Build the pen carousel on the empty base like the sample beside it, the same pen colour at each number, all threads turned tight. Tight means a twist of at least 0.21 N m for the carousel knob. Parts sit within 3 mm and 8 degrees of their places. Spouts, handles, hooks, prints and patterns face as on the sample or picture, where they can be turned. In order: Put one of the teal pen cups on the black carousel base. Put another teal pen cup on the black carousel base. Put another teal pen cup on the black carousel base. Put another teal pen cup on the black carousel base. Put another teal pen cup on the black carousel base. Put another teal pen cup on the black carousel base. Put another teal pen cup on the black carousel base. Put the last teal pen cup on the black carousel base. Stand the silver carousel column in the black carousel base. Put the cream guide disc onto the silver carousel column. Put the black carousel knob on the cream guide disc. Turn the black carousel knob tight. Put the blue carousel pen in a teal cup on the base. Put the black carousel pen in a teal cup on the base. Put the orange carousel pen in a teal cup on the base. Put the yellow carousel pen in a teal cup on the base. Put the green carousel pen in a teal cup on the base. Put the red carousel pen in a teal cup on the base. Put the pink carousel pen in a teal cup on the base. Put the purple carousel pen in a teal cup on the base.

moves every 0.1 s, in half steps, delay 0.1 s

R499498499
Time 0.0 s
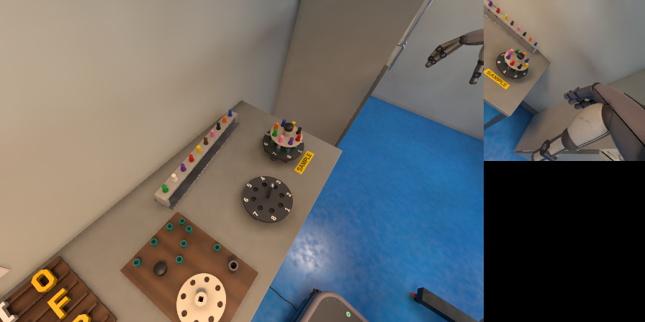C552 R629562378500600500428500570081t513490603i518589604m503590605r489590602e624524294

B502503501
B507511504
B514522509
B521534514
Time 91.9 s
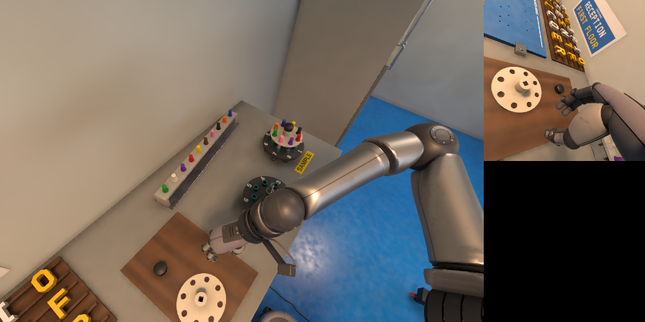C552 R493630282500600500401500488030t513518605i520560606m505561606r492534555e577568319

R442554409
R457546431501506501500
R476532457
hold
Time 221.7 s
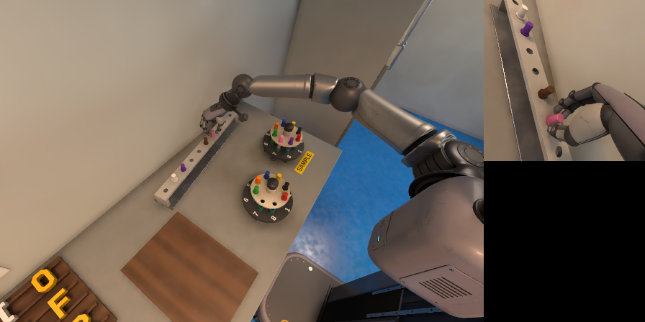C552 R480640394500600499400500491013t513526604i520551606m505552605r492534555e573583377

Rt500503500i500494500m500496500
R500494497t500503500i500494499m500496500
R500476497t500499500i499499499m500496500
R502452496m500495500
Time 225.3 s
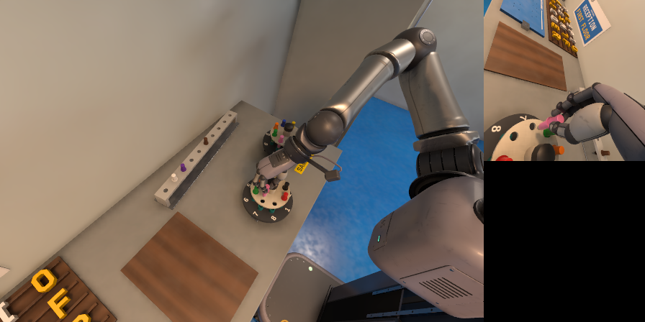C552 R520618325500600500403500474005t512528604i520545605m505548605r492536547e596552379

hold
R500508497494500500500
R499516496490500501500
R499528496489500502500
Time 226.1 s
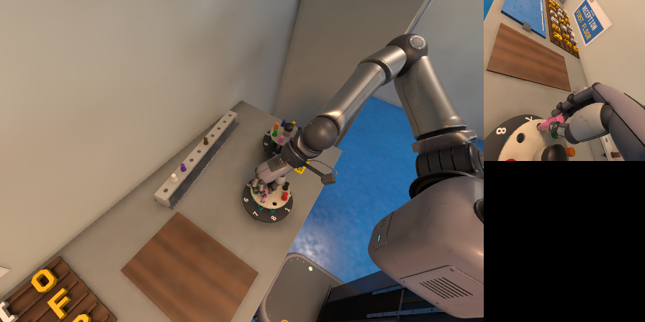C552 R520625324500600494403498475005t512528604i520545606m505548605r491537547e595557381

R500542497
R500528497
hold
hold
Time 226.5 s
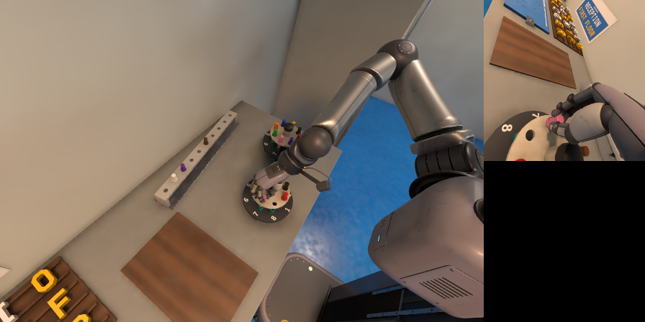C552 R520631324500600494403498474005t512528604i520545606m505548605r491537547e593560382

hold
hold
Rt502506498i499495498m500498499
R499502499t501502500i500498500m500499500
Rt500499500i500501500m500501500
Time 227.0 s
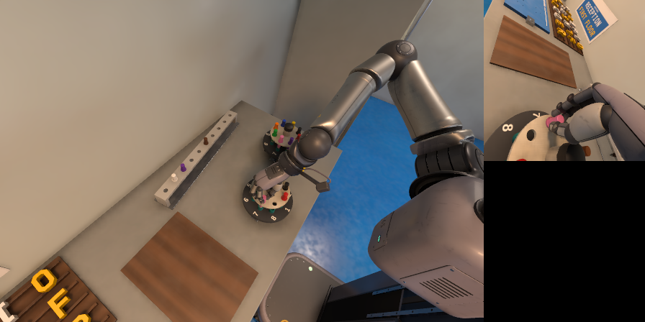C552 R520631324500600494403498474007t512527604i520545606m505548605r491537547e593560382

R499498499t500498500i500502500m500502500
R499484499t500497500i500504500m500504500
R496466501t500496500i500504500m500505500
R478452509500502500500t500498500i500506500r500499501
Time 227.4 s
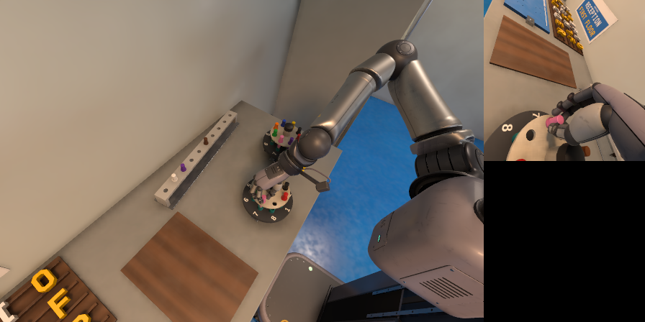C552 R520629324500600494403498475013t512525605i520548606m505552605r491537547e593559382

R456450520501504499500t501500500i500506500r500499504
R423462534501506499500e471486484
R394474550503508500500t500501500r501499505e451496480
R376490558503510500500r501499504e434512480
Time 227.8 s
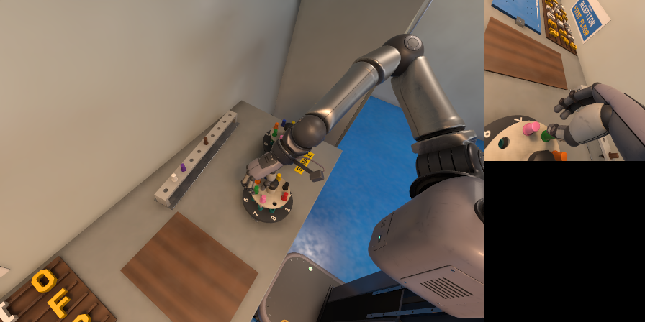C552 R511623329500600495403499477017t513524604i520554606m505554605r491535551e590556380

R368500564503510500500r500499504e426522476
R366508565504512499500r500499503e419534475
R366512565506512500500m501500500
R365514564504512502500
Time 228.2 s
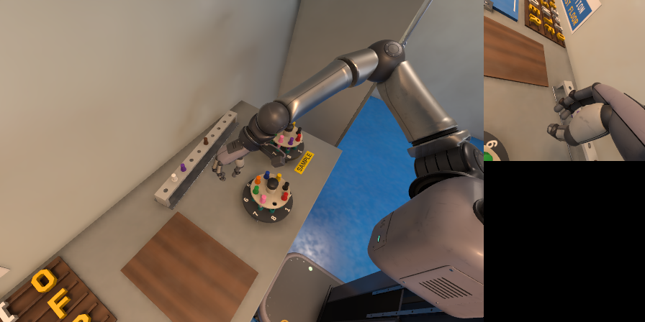C552 R491624339501600497402500483017t512525604i520554606m505554605r492534555e579560376

R365516564504510502500
R368520564504510502500
R372522562504510502500
R394526550504510502500
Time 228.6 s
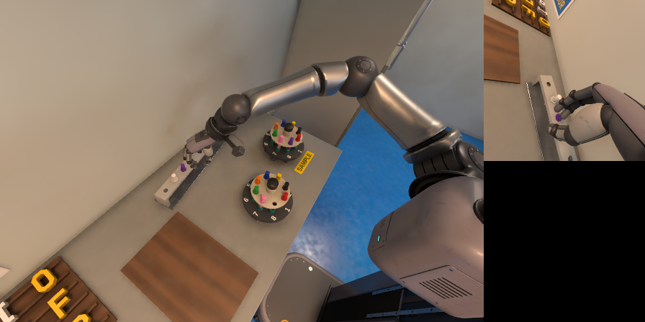C552 R470626349501600498401501488017t512525604i520554606m506554605r492534556e565568368

R421526539
R453520523
hold
hold
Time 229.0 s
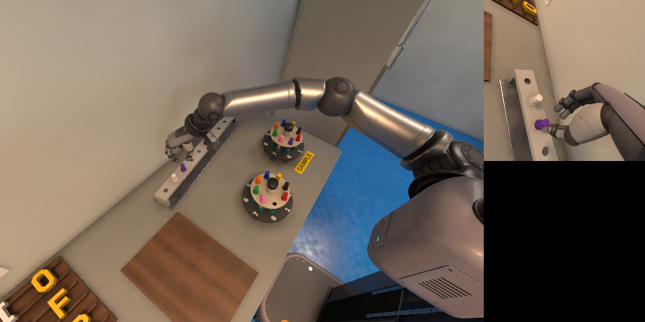C552 R460630354501600499400501491017t512525604i520554606m506554605r492534556e557575361

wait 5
R503498497
hold
R503498497
R503498497
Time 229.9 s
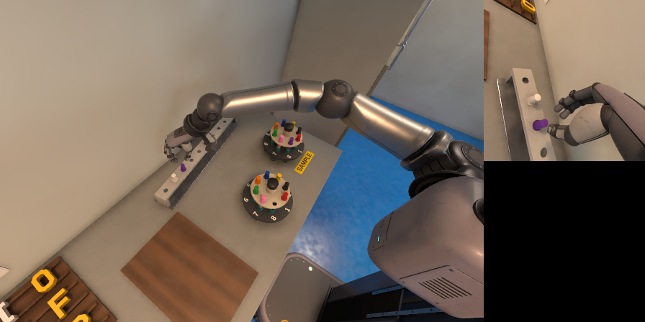C552 R460630354500600500400500491017t512525604i520554606m506554605r492534556e556576361

hold
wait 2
R501510499t500496500i500504499m500505500e499510501
R501524499e500520503
R501538499
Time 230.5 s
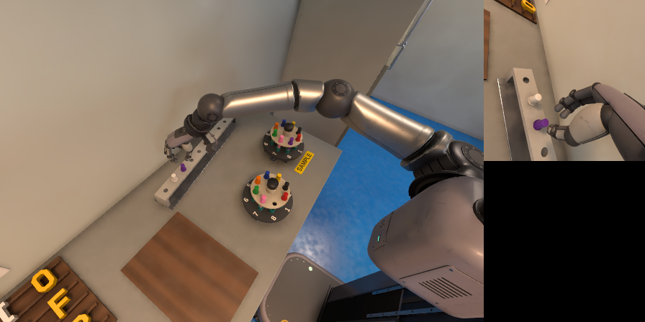C552 R460631354500600500400500491022t512522605i520557605m506557605r492534556e557576362

R501542499
R500538497
R502530496
R502518496
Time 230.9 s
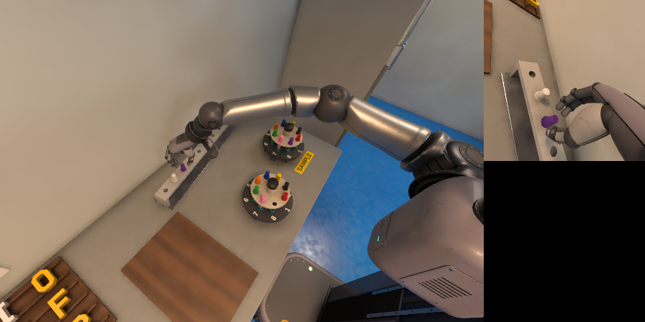C552 R460638354500600500400500491025t512521604i520558605m506559605r492534556e556580361

hold
hold
hold
hold
R501500499t500505500i500497500m500496500
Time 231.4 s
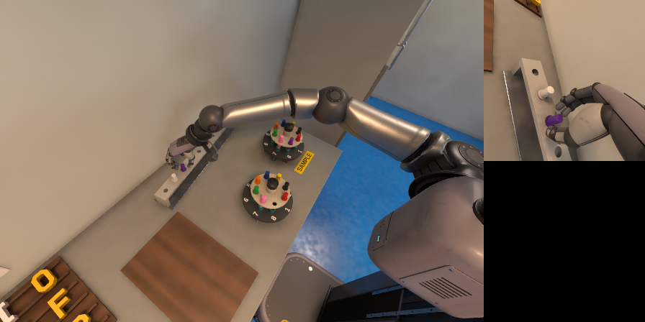C552 R460639354500600500400500491025t512521604i520558605m506558605r492534556e556580361

R500502500t500506500m500495500
Rt500506500i500497500
Rt500505500i500496500m500495500
Rt500504500m500495500
Rt500504500i500496500m500495500
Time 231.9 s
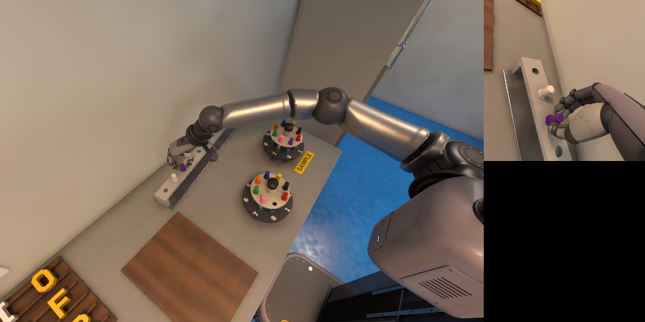C552 R460640355500600500400500491013t512528605i520554605m506552605r492534556e556581361

Rt500505500i499496500m500495500
R500494497t500500499m499500500
R500478497t500499499i500496500
R501454499t501506499i500499500m500497499
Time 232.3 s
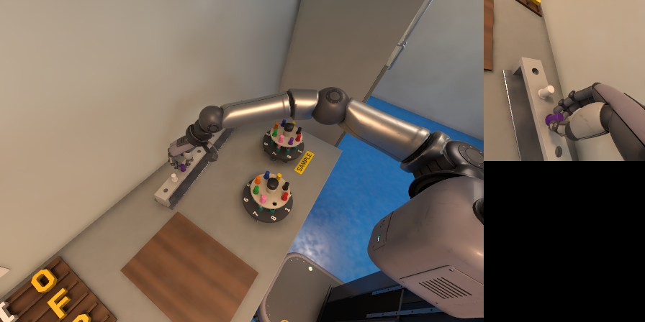C552 R460639354500600500400500491008t512529605i520550605m505550606r492534556e556581361

R504422496500496500500t501511497i499498499m500495498r500500498
R511398495500492500500t501508498i499500499m500497499
R532388484500482500500i499498499m500497499r500500497e530448526
R558394471500472500500i500497499m500496499
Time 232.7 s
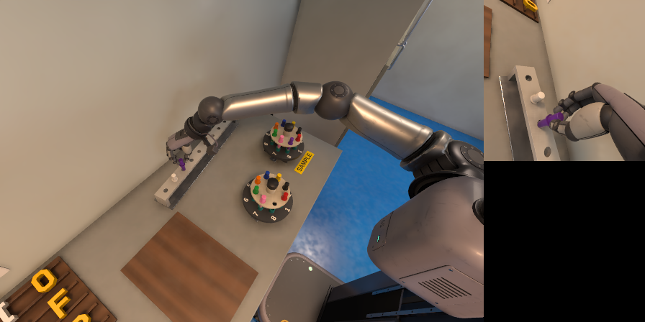C552 R461628354500600500401500489006t513531604i520552605m505549605r492534554e558574363

R589412458500464500500r500500498
R612430450500458500500t500506498i500496499m500496498r500500498
R628448440500456500500t500507498i499496499r500500498
R635460436501456499500t500508498m499495498r500500498e594474560
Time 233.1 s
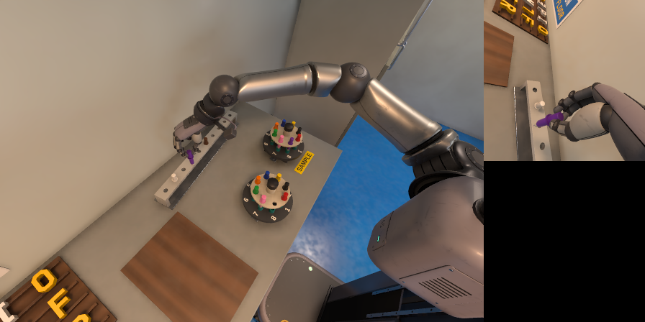C552 R473615349500600500404500471006t513531604i520551605m506548605r492534551e570566372

R638470434500456497500r500500498
R641476434500456497500r500501498
R641478434499456499500m500496498
R641482434499456499500e584500537
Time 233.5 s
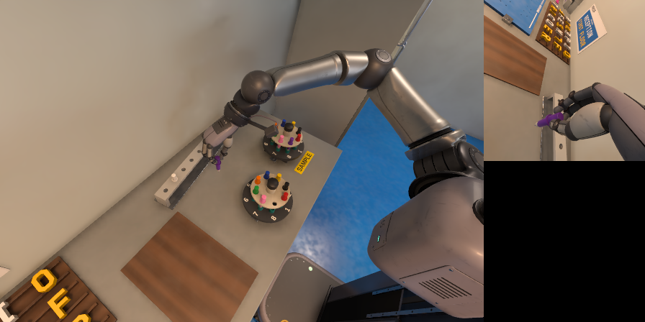C552 R494610339500600500413500450006t513531605i520551605m505548605r492534549e584563380

R641488434499456499500r500501499e581508534
R638496434499456499500e573514528
R629516439499456499500
R615534444499460499500
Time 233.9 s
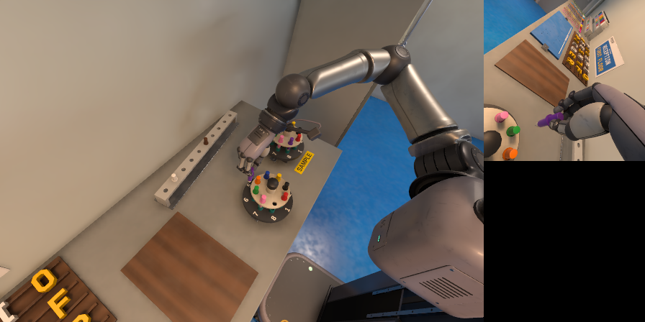C552 R515608329500600500427500431006t513531605i520551605m505548605r492535548e596564384

R586550457499466499500
R555554471499474499500
R527542485t499505498i500497499m500497499
R512526492501490499500
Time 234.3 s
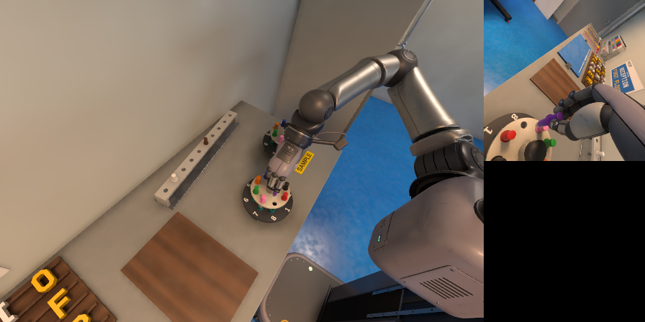C552 R528615323500600500440500420006t513531605i520551605m505548605r492535548e600568386

Rr500500501
hold
R500500497500500500500
hold
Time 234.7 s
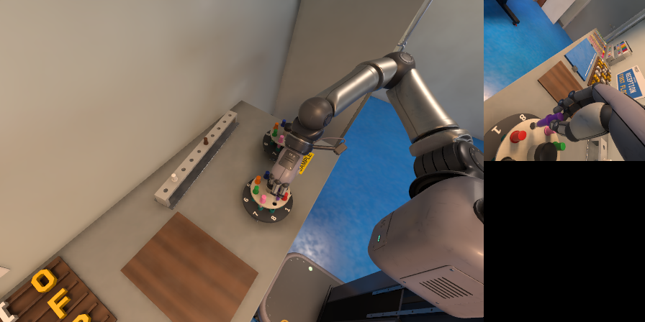C552 R529618323500600500443500418006t512531604i520550605m505548605r492535548e600568386

R499500499
R499506499496500504500
R499516501493500507500
R499528501493500507500
R500538500494500505500
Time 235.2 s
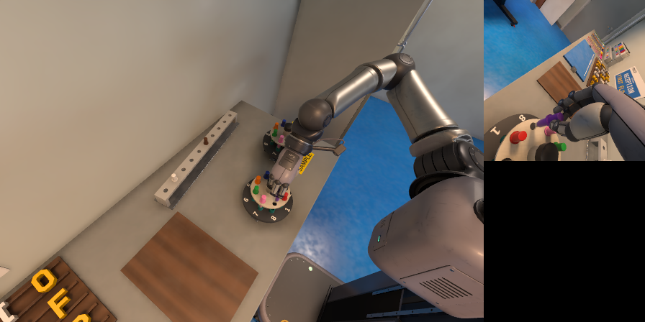C552 R529620323498600497443497418006t512531604i520550605m505548605r492535548e601570387

R500548497e503526506
R500554497e494530503
R500550497
R500542497
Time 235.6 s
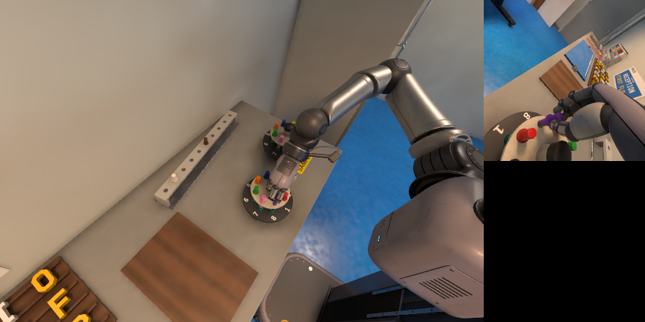C552 R529627323496600496443495418006t512531604i520550605m505548605r492535548e601574388

R500528497
hold
hold
hold
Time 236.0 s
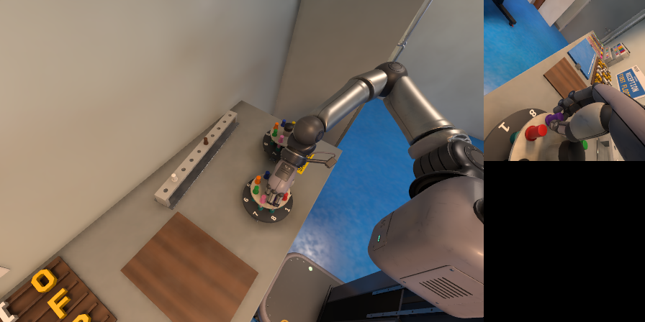C552 R529631323496600496443495418006t512531604i520550605m505548605r492535548e601576388

hold
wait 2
R499500499
R496500498
hold
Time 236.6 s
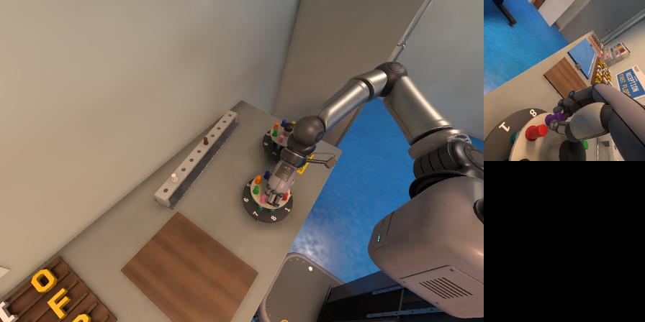C552 R529631323496600496443495418006t512531604i520550605m505548605r492535548e601576388

hold
hold
hold
Rt500504499i499498500
R500502497t500501500i500499500m500499500
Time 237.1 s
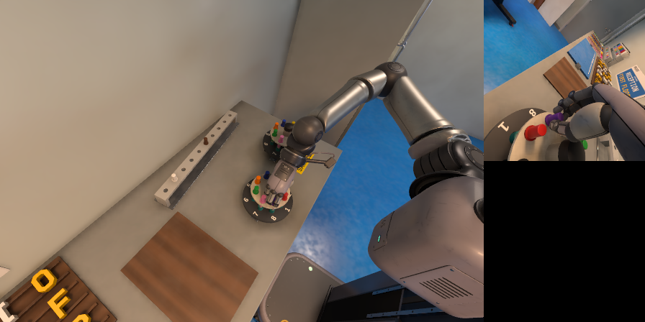C552 R529631323496600496443495418006t513531604i520550605m505548605r492535548e601576388

Rt500499500i500501500m500501500
R500500497t500498500i500502500m500502500
R499486499t500497500i500504500m500504500
R499468499t500497500i500504500m500504500
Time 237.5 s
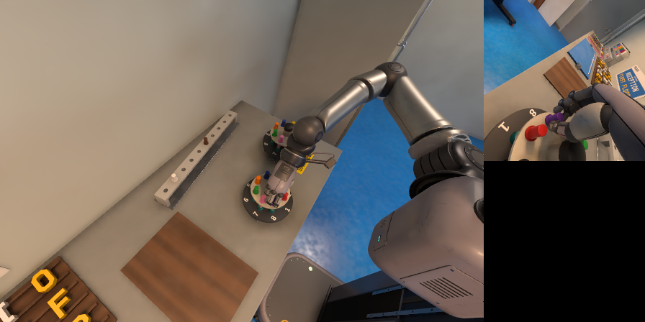C552 R529631323496600496443495418010t513528605i520552605m505549605r492535548e601576388

R499444499t500497500i500502500m500504500r500499502
R500428497i500499500r500499504
R500438497i500499500r500499505
Rt500499500r500499504
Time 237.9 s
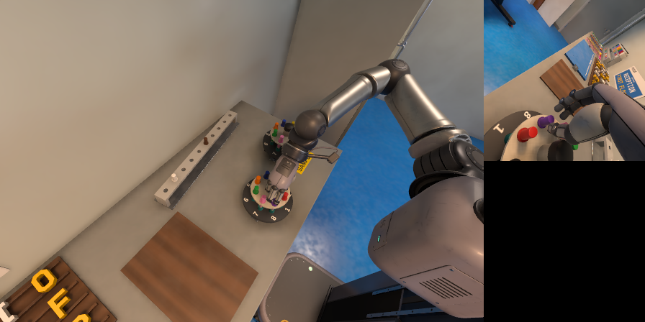C552 R529623323496600496443494418016t512525605i520554605m505554606r492534551e602572387

Rr500500503
Rr500500502
hold
hold
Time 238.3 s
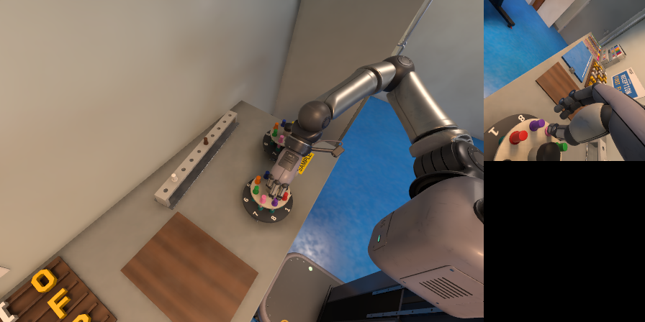C552 R529620323496600496443495418016t512525605i520554605m505554606r492534555e602571387

R499488499501504499500t500492500i500508500m500508500
R499474501501510499500t500484500i500516500m500516500
R497454511502520496500t500483500i500517500m500516500
R495438518502530496500e521474496
R493426528503538494500e527470497
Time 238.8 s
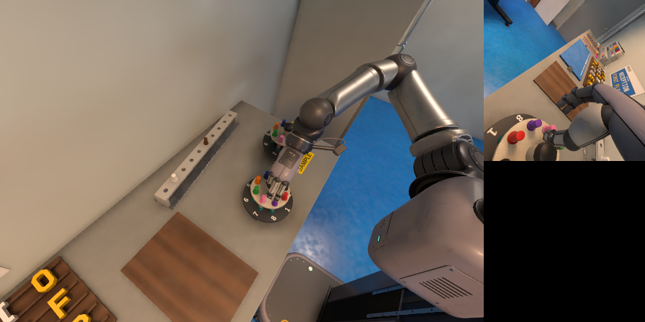C552 R528616324497600497438496422047t512510605i520570605m505569606r492534555e604568387

R490422534504542496500
R490424536504542496500
R490432536503538497500
R493450531503530497500
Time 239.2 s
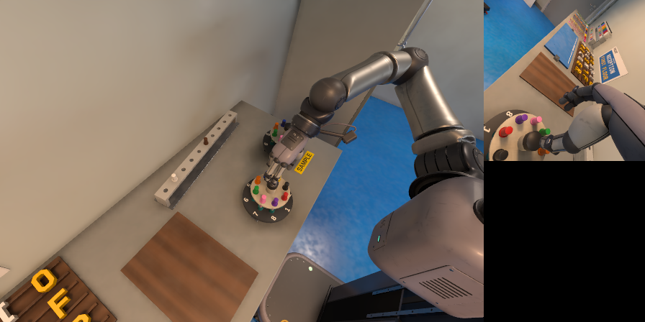C552 R527605330499600499423499437053t512506605i520572605m505572606r492534555e607563386

R494470522503522497500
R495486513501514499500
hold
hold
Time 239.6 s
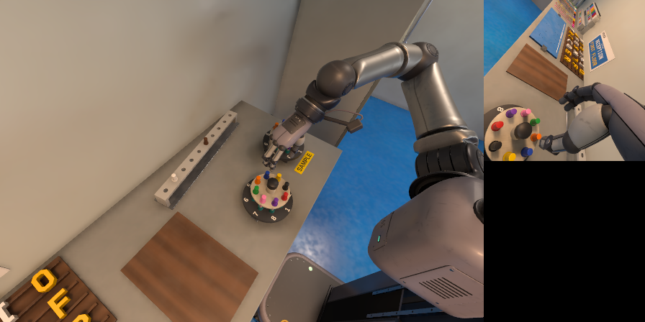C552 R526600334500600500415500447053t512506605i520572605m505572606r492534555e609561385

hold
hold
hold
hold
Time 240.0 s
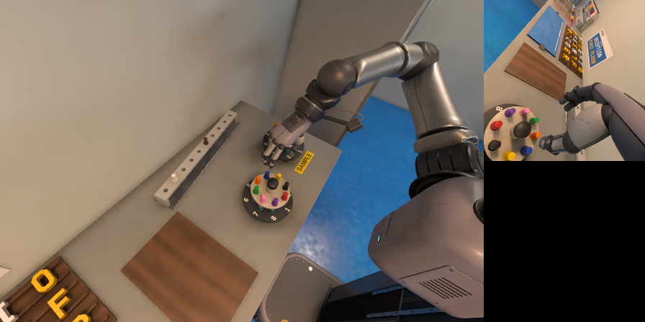C552 R526600334500600500415500447053t512506605i520572605m505572606r492534555e609561385

hold
hold
hold
hold
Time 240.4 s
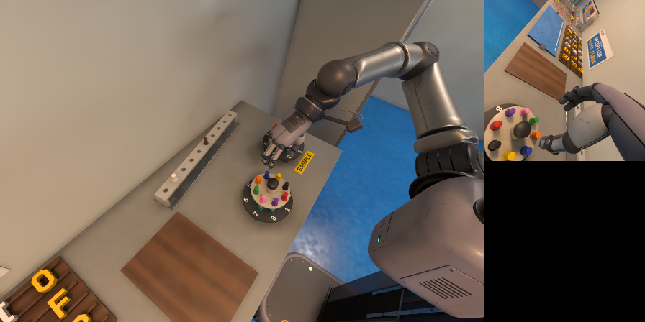C552 R526600334500600500415500447053t512506605i520572605m505572606r492534555e609561385

done
